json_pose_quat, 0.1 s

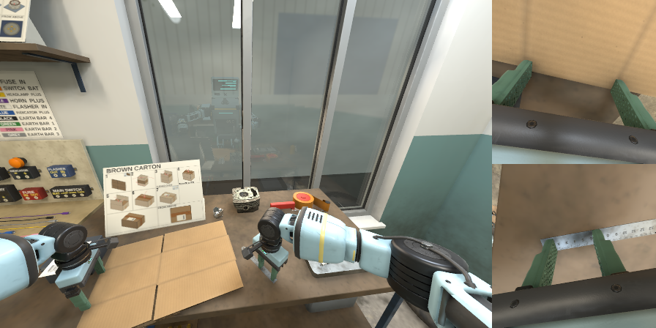R 567 -133 13, 1 2 -100, 82 58 2, 45. L 582 419 19, 1 -1 -100, -97 -24 0, 99. Base. Head -7 23. Camera 202 -12 570, 91 -12 -39, -13 -99 0
{"right": {"position": [0.567, -0.133, 0.013], "rotation": [0.002, -0.460, -0.888, -0.011], "gripper": 0.045}, "left": {"position": [0.582, 0.419, 0.019], "rotation": [0.002, 0.786, -0.618, 0.005], "gripper": 0.099}, "base": [0.000, 0.000, 0.000], "head": [-0.129, 0.403]}

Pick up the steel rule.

{"right": {"position": [0.565, -0.155, 0.001], "rotation": [-0.002, -0.356, -0.934, -0.008], "gripper": 0.046}, "left": {"position": [0.556, 0.406, 0.007], "rotation": [-0.001, 0.807, -0.590, 0.002], "gripper": 0.100}, "head": [-0.127, 0.403]}
